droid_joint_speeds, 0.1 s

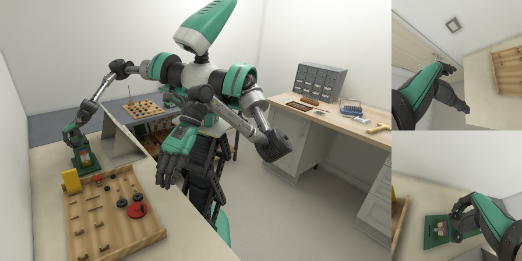R joints 52 86 -70 113 41 -71 92, 422 -465 1029, 0 -1 -100, 61 -79 0, 16, tips 14 31 124, 25 61 125, 6 62 125, -10 43 56, -22 42 51. L joints 52 45 -27 114 47 -101 36, 495 227 1234, 0 0 -100, -100 0 0, 96, tips 15 12 123, 21 -106 124, 4 -106 125, -13 -107 122, -28 -104 102. Torso joints 417. Base. Camera 874 545 1631, -73 -48 -48, -55 83 2

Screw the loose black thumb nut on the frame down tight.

[0.17, -0.09, -0.16, -0.02, -0.03, -0.22, 0.29, 0.99, 0.000, 0.000, 0.000, 0.000, 0.000, 0.000, 0.000, 0.000, 0.000, 0.000, 0.000, 0.000, 0.000, 0.000, 0.000, -0.01, 0.02, 0.02, 0.03, 0.01, -0.01, 0.01, 0.00, 0.000, 0.000, 0.000, 0.000, 0.000, 0.000, 0.000, 0.000, 0.000, 0.000, 0.000, 0.000, 0.000, 0.000, 0.000, 0.000, 0.000, 0.000, 0.00]
